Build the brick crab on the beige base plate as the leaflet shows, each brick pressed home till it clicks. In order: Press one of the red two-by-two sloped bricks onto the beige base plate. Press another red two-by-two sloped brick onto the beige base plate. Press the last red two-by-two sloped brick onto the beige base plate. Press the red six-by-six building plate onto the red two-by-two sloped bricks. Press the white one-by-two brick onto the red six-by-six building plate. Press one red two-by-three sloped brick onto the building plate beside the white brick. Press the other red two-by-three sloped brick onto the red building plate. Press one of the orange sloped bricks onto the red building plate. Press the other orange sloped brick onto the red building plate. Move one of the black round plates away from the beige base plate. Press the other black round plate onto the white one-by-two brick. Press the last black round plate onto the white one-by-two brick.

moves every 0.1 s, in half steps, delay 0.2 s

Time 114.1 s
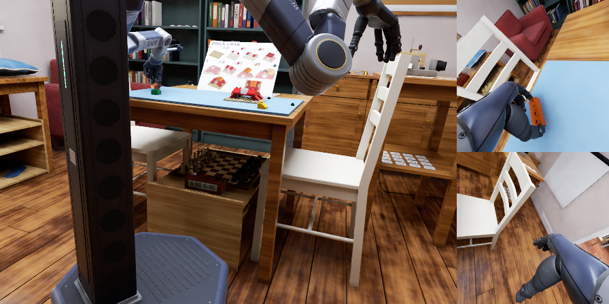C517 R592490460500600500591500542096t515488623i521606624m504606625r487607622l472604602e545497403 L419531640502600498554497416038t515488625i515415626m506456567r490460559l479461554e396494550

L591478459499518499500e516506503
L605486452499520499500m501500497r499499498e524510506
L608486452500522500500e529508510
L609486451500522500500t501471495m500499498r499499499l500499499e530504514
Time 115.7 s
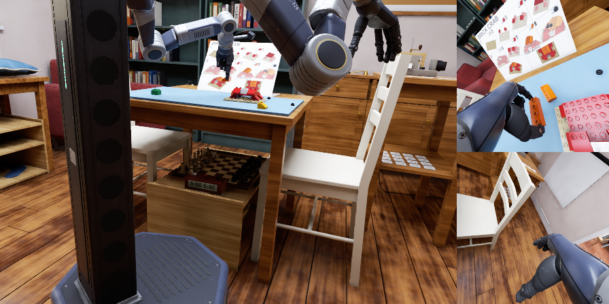C517 R592490460500600500591500542096t515488623i521606624m504606625r487607622l472604602e545497403 L507517603500600497496497400038t515488624i515415626m506455562r490457556l478458551e429490565

L565508470501512499500
L536516484500508497500
L510518495
L499512499
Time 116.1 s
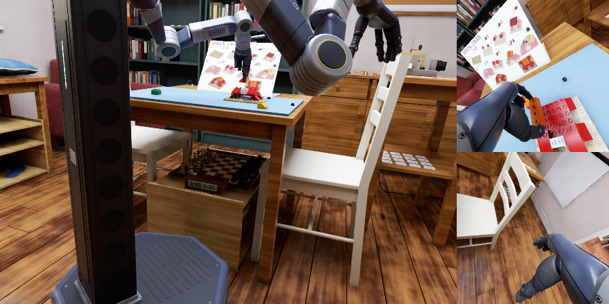C517 R592491460500600500591500542096t515488623i521606624m504606625r487607622l472604602e545497403 L524517595500600497485497401038t515488624i515415626m506455562r490457556l478458551e443486566

hold
hold
hold
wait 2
L497500500
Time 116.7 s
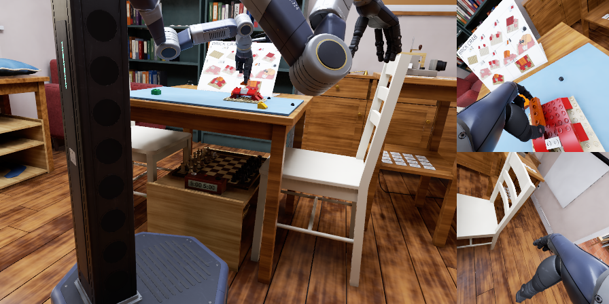C517 R592491460500600500591500542096t515488623i521606624m504606625r487607622l472604602e545497403 L524519595500600497484497401038t515488624i515415626m506455562r490457556l478458551e444487565

L496500502
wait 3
L498504496500502500500
L500510492
L498516493500502500500
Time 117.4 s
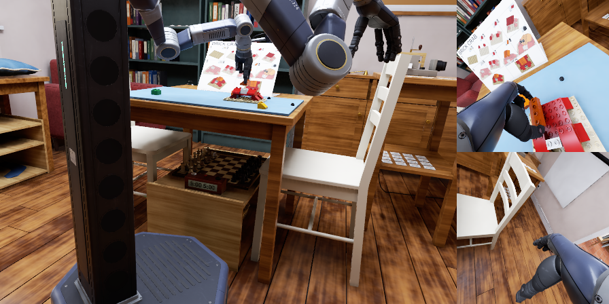C517 R592491460500600500591500542096t515488623i521606624m504606625r487607622l472604602e545497403 L524520595500600497484497401038t515488624i515415626m506455562r490457556l478458551e443488565

L498518496
L496518499
L497516497
L497514497
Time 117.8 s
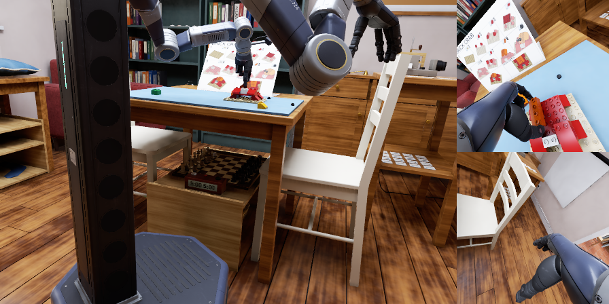C517 R592491460500600500591500542096t515488623i521606624m504606625r487607622l472604602e545497403 L524523594500600497483497402038t515488624i515415626m506455562r490457556l478458551e443489564

L499510499
L497506500
hold
hold
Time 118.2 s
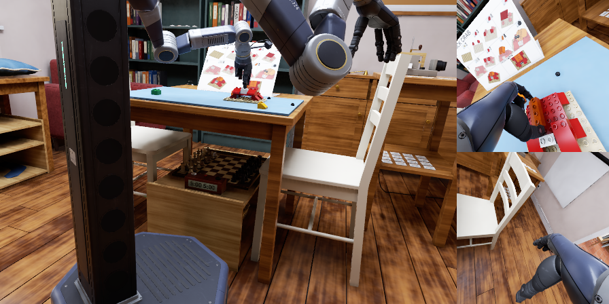C517 R592491460500600500591500542096t515488623i521606624m504606625r487607622l472604602e545497403 L524526594500600497483497402038t515488624i515415626m506455562r490457556l478458551e442491563

L499502499t503466492i503535492
L499506499t504457487i505544487
L499510499500500497500t504456487i505545487e494502500
L497516497498500493500t504453485i504547485e487506499
L496522499495500493500e485512492
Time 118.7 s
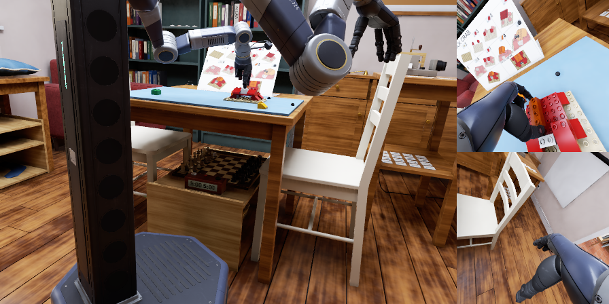C517 R592490460500600500591500542096t515488623i521606624m504606625r487607622l472604602e545497403 L524527594500600497483497402038t515488624i516416626m506455562r490457556l478458551e442491562

L496530499496502496500t504454485e488516489
L494534500497502497500e488514489
L494532500497500497500
hold
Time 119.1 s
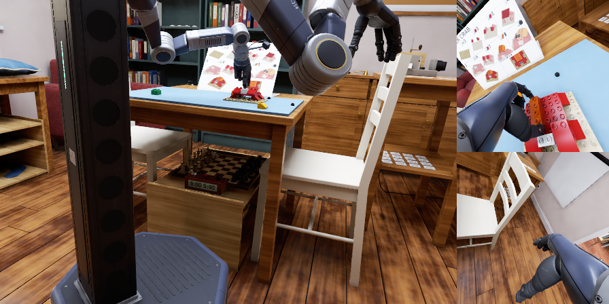C517 R592490459500600500591500542096t515488623i521606624m504606625r487607622l472604602e545497403 L524528594505600496483497402037t515487624i519414625m506455562r490457556l478458551e440492562

hold
hold
L496516502t502476496i500525497
L497502503t500499500i500500501
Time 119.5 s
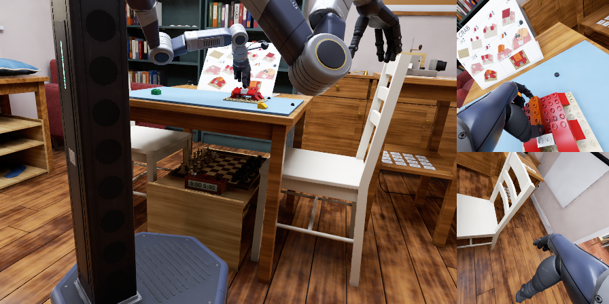C517 R592491459500600500591500542096t515488623i521606624m504606625r487607622l472604602e545497403 L524528594508600496482497402037t515487624i519415625m506455562r490457556l478458551e438493561

L497498503t500501500i500498500
L496494502t500501500i500497500
L496476499t500502500i500497500
L497460497t500509500i499494500m500501503r500501502l500501501
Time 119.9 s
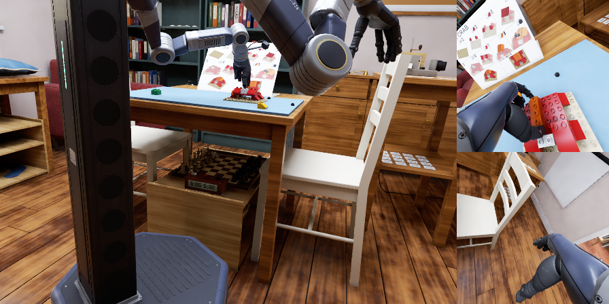C517 R592491460500600500591500542096t515488623i521606624m504606625r487607622l472604602e545497403 L524528594506600495483496402041t515490624i519412625m506455562r490457556l478458551e439492562

L500458497t500507500i498495500m500502507r500503504l501503503
L499466499t500504500i497499500m500502508r500501505l500501504
L499480499i497504500m500501507r500501503l501502504
Lt500499500m500499505r500499504l501501506
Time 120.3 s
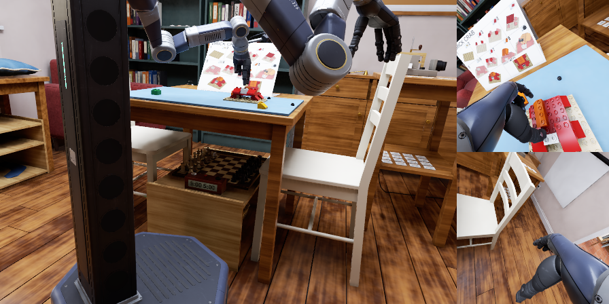C517 R592490460500600500591500542096t515488623i521606624m504606625r487607622l472604602e545497403 L524520594506600495483496402050t515497624i517407625m506457568r490459559l478460553e440490564

Lr500499504
Lt500499500m500499502r500499503
L499498501t500504500i500496500r500500502
L499492501t500506500i500493500
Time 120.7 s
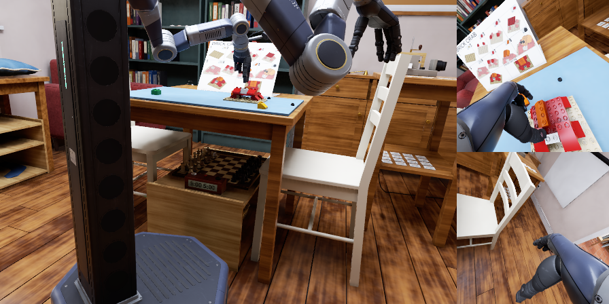C517 R592490460500600500591500542096t515488623i521606624m504606625r487607622l472604602e545497403 L524519594506600495483496402048t515496624i515411625m506456573r490458564l479461559e440490564

L496484504t500506500i500494500r500501501e501488511
L488484522501502501500
L478490545500502503500r500501501
L472502567500502503500
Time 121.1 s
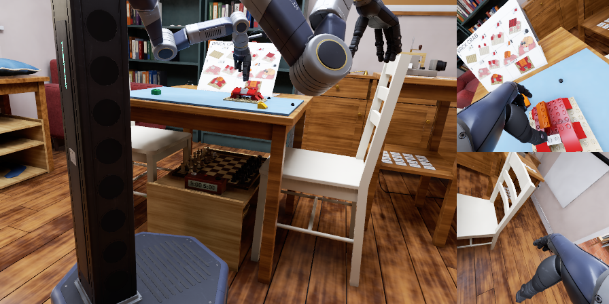C517 R592491459500600500591500542096t515488623i521606624m504606625r487607622l472604602e545498403 L523516596506600495482496402057t515502624i515404625m506456574r490459565l479461559e440488565

L467512581502504504500
L463520585502504504500e481484512
L464526581502502504500
L474536555502502504500
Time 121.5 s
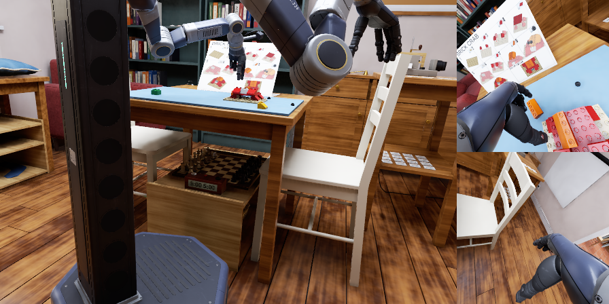C517 R592490460500600500591500542096t515488623i521606624m504606625r487607622l472604602e545497403 L517518611503600495480496402057t515502624i515404625m506456574r490459566l479461559e437486567

L486544530503502503500
L493538510
L497526500501500501500
hold
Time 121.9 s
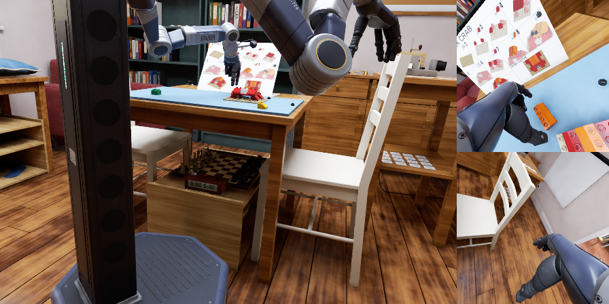C517 R592490460500600500591500542096t515488623i521606624m504606625r487607622l472604602e545497403 L512527622500600496479496402057t515502624i515404625m506456574r490459566l479461559e434486567

L499502499
hold
hold
L500512497t500494500i500505500
L500524497501502499500
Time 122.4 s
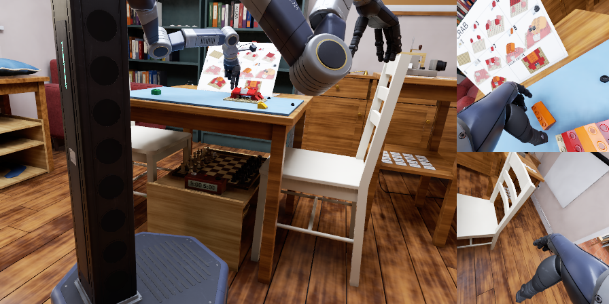C517 R592490460500600500591500542096t515488623i521606624m504606625r487607622l472604602e545497403 L512529621499600496479496402057t515502624i515404625m506456574r490459566l479461559e434487567

L500528497i500505500
L499524499t500495500i500505500
L499514499t500495500i500505500
Lt500495500i500505500
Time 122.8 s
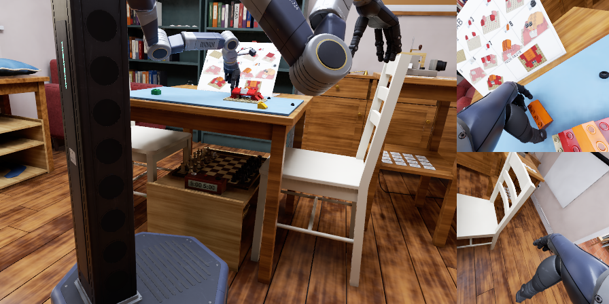C517 R592490460500600500591500542096t515488623i521606624m504606625r487607622l472604602e545497403 L512534621500600497478497403049t515497624i515410625m506456574r490459566l479461559e434489565

Lt500495500i500505500
Lt500495500i500505500
Lt500494500i500506500
Lt501483499i501517499m500500498r500500498l500499498
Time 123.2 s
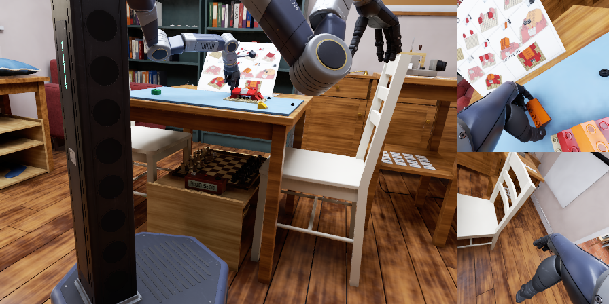C517 R592490460500600500591500542096t515488623i521606624m504606625r487607622l472604602e545497403 L512535621500600497478497403042t515492624i515414625m506456574r490459566l479461559e434489565

Lt502472496i503527496m500500497r500500497l501500497
Lt502471495i503529495m500500497
Lt502469495i503530495m500500497r500500497l501500497
Lm500500497r500500497
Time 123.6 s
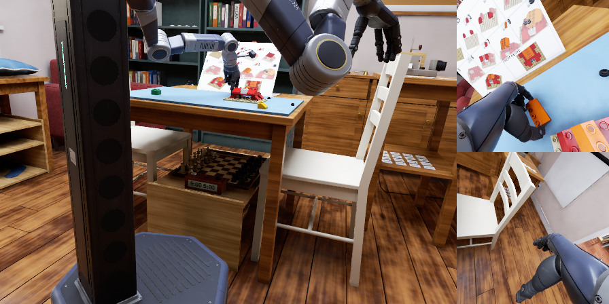C517 R592490460500600500591500542096t515488623i521606624m504606625r487607622l472604602e545497403 L512535621500600497478497403039t515490624i515416625m506456572r490459563l479461557e434489565

Li502530494m500500497l500500498
Lm500500497r500500497l500500498
L499498499
L499490499t504469494m500500497r500499497l500499498
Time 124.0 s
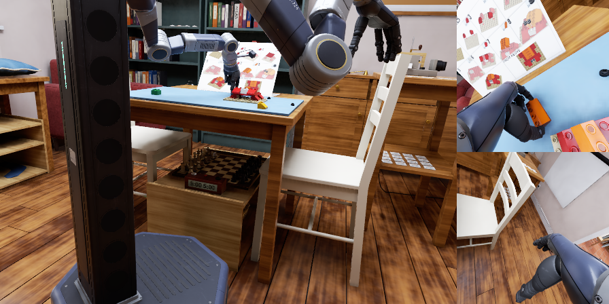C517 R592490460500600500591500542096t515488623i521606624m504606625r487607622l472604602e545497403 L512535621500600497478497403039t514490624i515417625m506456568r490460560l479461554e434489565

L499476499
L500456497500504500500m500500497e498480514
L502438491500510500500m500499498r500499498l500499499
L517428469500514500500
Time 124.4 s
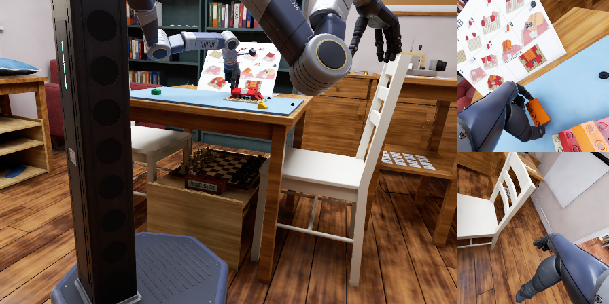C517 R592490460500600500591500542096t515488623i521606624m504606625r487607622l472604602e545497403 L513530621500600497477497403039t515490624i515417625m506456565r490459557l479460552e434488566

L535430446500518500500
L550442424500522500500t502470495r499499499l500499499e526482510
L555454412499522501500e532484507
L556466411499520501500e538488502
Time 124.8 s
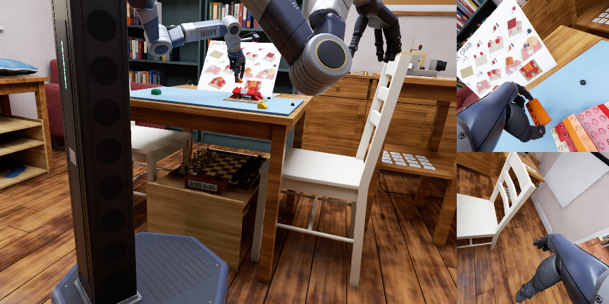C517 R592490460500600500591500542096t515488623i521606624m504606625r487607622l472604602e545497403 L518517613500600497466497406039t515490624i515417625m506455563r490458556l478459551e435485568

L554480417500520500500e538494497
L537514441500516500500e521508492
L516544471500512500500
L502544491
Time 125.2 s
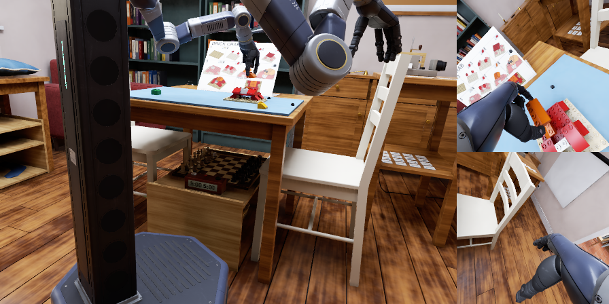C517 R592490460500600500591500542096t515488623i521606624m504606625r487607622l472604602e545497403 L530512595499600498452497412039t515490624i515417625m506455563r490457556l478458551e442482569

L499530499499502499500
L499514499
hold
hold
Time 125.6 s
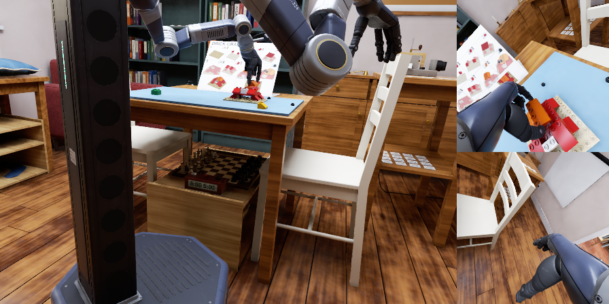C517 R592490460500600500591500542096t515488623i521606624m504606625r487607622l472604602e545497403 L531520593498600497449497414039t515490624i515417625m506455563r490457556l478458551e442486566

L497510500500502500500
L497522500500506500500
L494522500
L493516499
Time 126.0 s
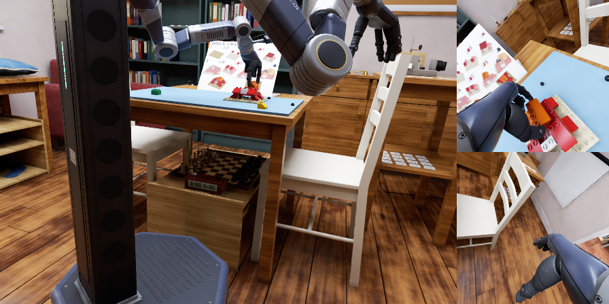C517 R592491460500600500591500542096t515488623i521606624m504606625r487607622l472604602e545497403 L531522593498600497448497415039t515490624i515417625m506455563r490457556l478458551e441487566

L494512497
L497510497
L499506499
L499502499
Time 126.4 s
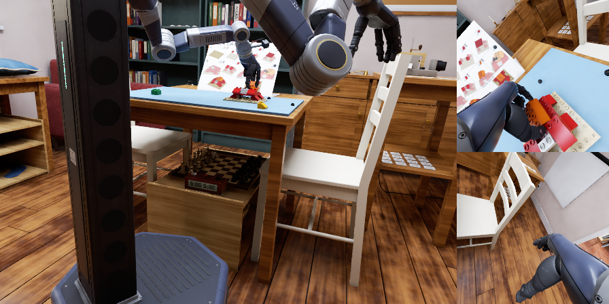C517 R592491460500600500591500542096t515488623i521606624m504606625r487607622l472604602e545497403 L530526593498600497446497416039t515490624i515417625m506455563r490457556l478458551e440489565

Lt501470494
hold
Lt501464492i504535492
L499502499t503455487i505544487
L499504499t503454486i505545486
L499510499502500504500t504452485i507547485
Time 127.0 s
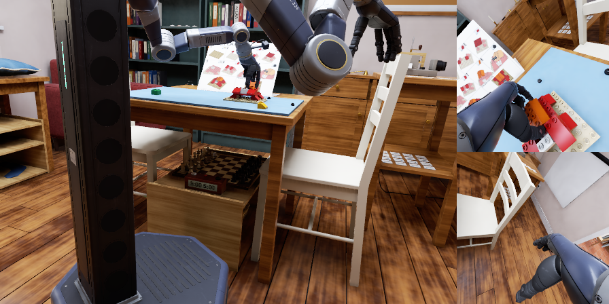C517 R592491460500600500591500542096t515488623i521606624m504606625r487607622l472604602e545497403 L531526593498600497446497416039t515490624i515417625m506455563r490457556l478458551e439489564

L499514499502500507500
L500522497503500508500t507455486i498548484
L499528501502500507500
L496532502500498506500t510454486i507548485e506498500
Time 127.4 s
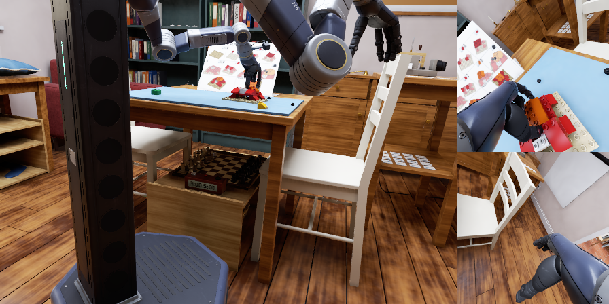C517 R592490459500600500591500542096t515488623i521606624m504606625r487607622l472604602e545497403 L531527592497600498446497416037t509487624i515415625m506455563r490457556l478458551e441489564

L496530502500498506500
L496530502
hold
hold
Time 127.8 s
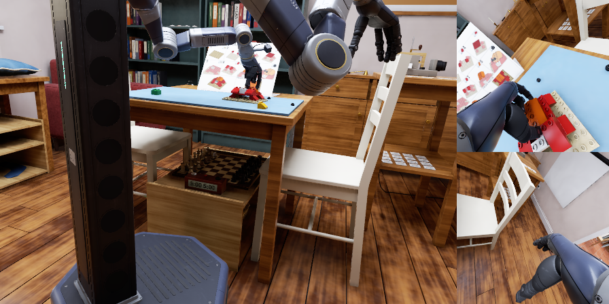C517 R592490459500600500591500542096t515488623i521606624m504606625r487607622l472604602e545497403 L531528592494600501446497416038t510489624i517416625m506455563r490457556l478458551e442488565

L497514500t504475496i500525496
L497502500t500499500i500500501
L500498500t500501500i500498500
L499494499t500502500i501497500
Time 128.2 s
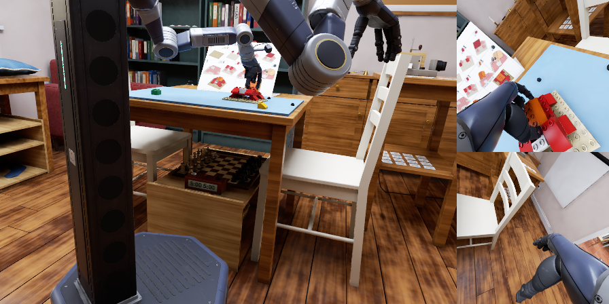C517 R592491459500600500591500542096t515488623i521606624m504606625r487607622l472604602e545497403 L531528593493600501447497415038t510489624i518417625m506455563r490457556l478458551e443487565

L496476499t500502500i500497500
L496460499t502508500i500493500m500501503r500501502l500501501
L499458499t503506500i498495500m500501506r500502506l501502505
L499466499t504503500i498499500r500501504l500501504
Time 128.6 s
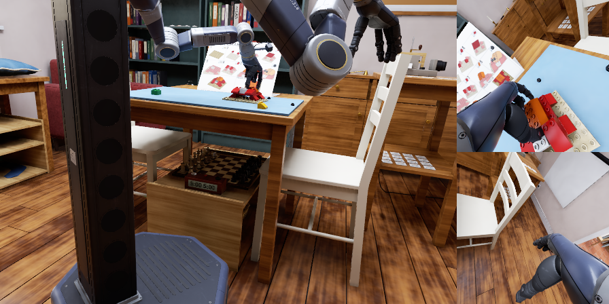C517 R592491460500600500591500542096t515488623i521606624m504606625r487607622l472604602e545497403 L531526593492600500447496416043t510492624i518413625m506455563r490457556l478458551e443487565

L499480499t503499500i498503500m500500506r500501503l501502504
Lt502498500m500500505r500501505l501501504
Lm500500504l501501504
Lm500500503r500500504
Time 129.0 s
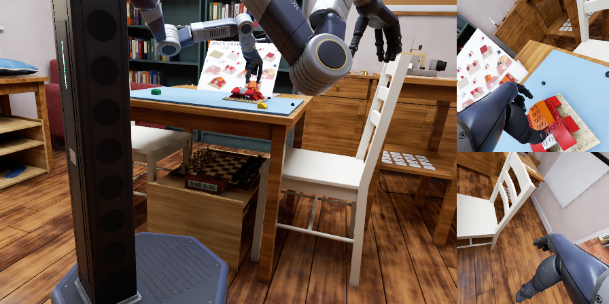C517 R592490460500600500591500542096t515488623i521606624m504606625r487607622l472604602e545497403 L531519593492600500447496416049t514497624i515411625m506456570r490459561l478461555e444484567

Lr500500501
Lt500501501i499497501
Lt500506501i500492501
Lt500512500i500487499r500500501
Lt501514499i501487498
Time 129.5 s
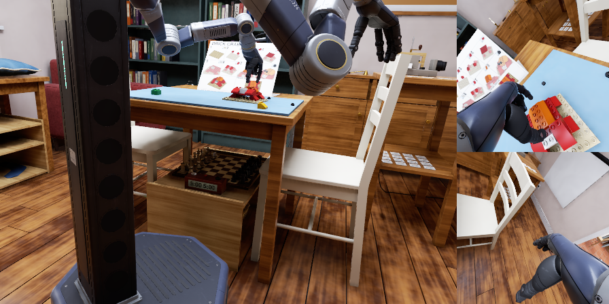C517 R592490460500600500591500542096t515488623i521606624m504606625r487607622l472604602e545497403 L531519593492600500447496416049t515497624i515409626m506456574r490460565l479461559e444484567

Li500491498l500500501
Lt500505499
hold
hold
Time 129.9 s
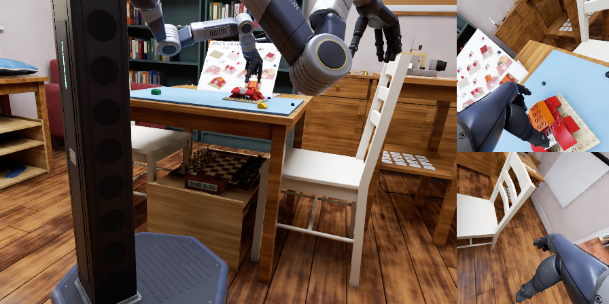C517 R592490460500600500591500542096t515488623i521606624m504606625r487607622l472604602e545497403 L531519593492600500447496416072t515512623i515394624m506456574r490460566l478461560e444484567

L497494500t500492501i500504501
L499488501t500489501i500512502
L501480501501498499500t500488501
L504476504t500489498i500514496
L515480513501498496500t500489492i500511491e515482508
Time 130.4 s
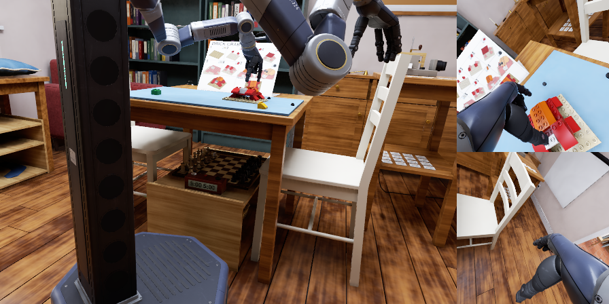C517 R592490460500600500591500542096t515488623i521606624m504606625r487607622l472604602e545497403 L531517593492600500447496415056t515502624i515405626m506456574r490460566l478461560e444483567

L527492524501498496500t500487484i500512484
L534506531501498496500t500490485i501510486
L536514532503498494500t501489489i501510491
L534516531504498496500t500497498i500502499
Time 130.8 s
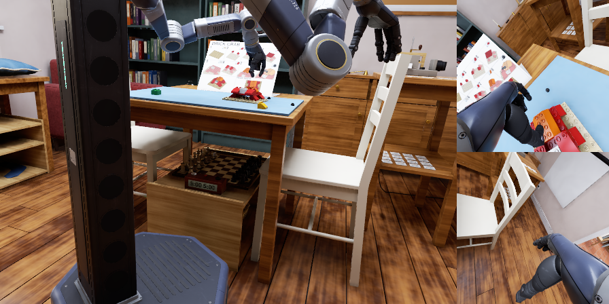C517 R592490460500600500591500542096t515488623i521606624m504606625r487607622l472604602e545497403 L537515598495600501448498414033t516486611i515421611m506456574r490460566l478461560e448480568

L534516531504498496500t501488497i502512496m500500497r500499498l501499498
L533516532503496494500t500497499i500504499m500500499r500499500l501500500
L533518532503496494500t501490496i502510496m500500498r500500498l500500498
L531524528504498496500t500503500i499496501m500500502r500501501l500500501
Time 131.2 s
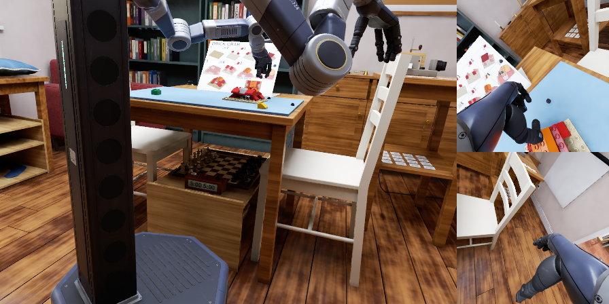C517 R592490460500600500591500542096t515488623i521606624m504606625r487607622l472604602e545497403 L544518604497600503449501414020t516478607i517430607m506456573r490459565l479461559e453479567

L528530525505498494500l500500501
L521536519
L512542511503498494500e514504491
L503540506503498494500
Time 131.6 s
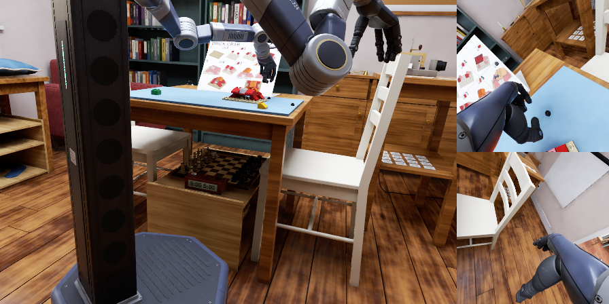C517 R592491460500600500591500542096t515488623i521606624m504606625r487607622l472604602e545497403 L551524611501600505451505413021t516478606i517428607m506456574r490460566l479461559e460478565

L499532501
L499520499501498499500
L499512499
L497506497
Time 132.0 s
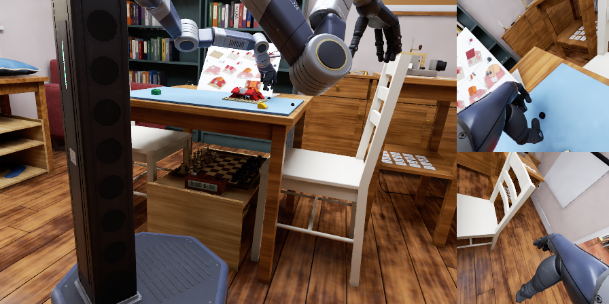C517 R592490460500600500591500542096t515488623i521606624m504606625r487607622l472604602e545497403 L552532612503600506452507412022t516479606i517428607m506456574r490460566l479461560e462479563

hold
L497498500
hold
L499500499t501496500i501504500
L499512499501502499500t501495500
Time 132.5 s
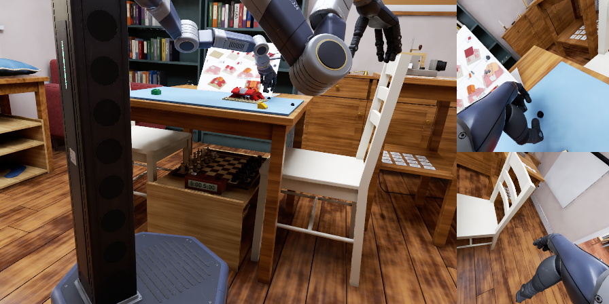C517 R592491460500600500591500542096t515488623i521606624m504606625r487607622l472604602e545497403 L552534612503600506453507412022t516479606i517428607m506456574r490460566l479461560e462480563

L497524497i501505500
L496528499t500497500i500504501
L499526499i500504501
L499520499t500498500i500505500
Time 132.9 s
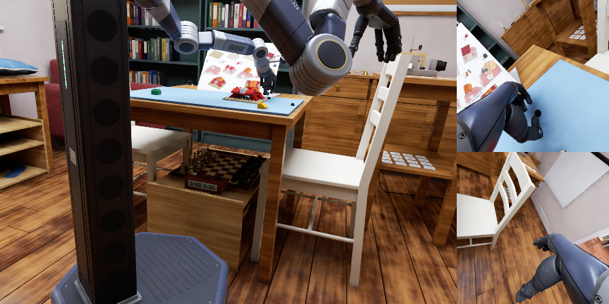C517 R592491460500600500591500542096t515488623i521606624m504606625r487607622l472604602e545497403 L552537611504600507452508412015t517474606i518432607m506456574r490460566l479461560e462481562

L499512499t500498500i500505500
L499504499t501497500i501505500
Lt501497500i501505500
Lt501496500i501505500
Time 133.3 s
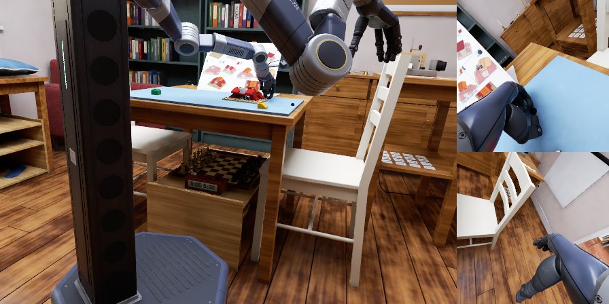C517 R592491460500600500591500542096t515488623i521606624m504606625r487607622l472604602e545497403 L552541611504600507452508412010t517472606i518437608m506456574r490460566l479461560e462482561

Li500505500
Lt500498500i500501500
Lt500493496i501508495m500500498r500499499l500500499
Lt502484491i504516489m500500497r500500497l500500497
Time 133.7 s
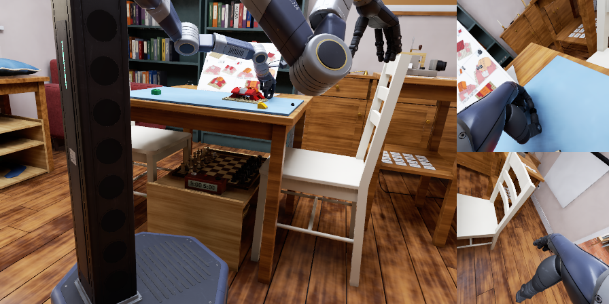C517 R592491460500600500591500542096t515488623i521606624m504606625r487607622l472604602e545497403 L552541611504600507452508412005t518469607i518442609m506456574r490460566l479461560e463482561

Lt503478486i505521484m500500497l501500497
Lm500500497r500500497
Lt502480488i505521486m500500497r500500497l501499497
Lt501484491i504517490m500500497
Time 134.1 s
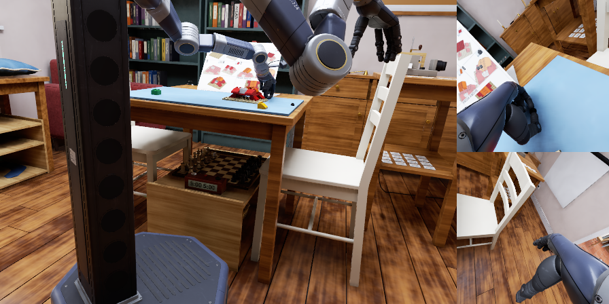C517 R592491460500600500591500542096t515488623i521606624m504606625r487607622l472604602e545497403 L552541611504600507452508412004t518468607i518442608m506456571r490460563l479461557e462482561

Lt501483490i504518489m500500497r500500497
L497500500t502479487i505521485m500500497r500499497l500500498
L497492500t502477485i505523483m500500497l500500498
L497478500t502478485m500500497r500499497l500500498
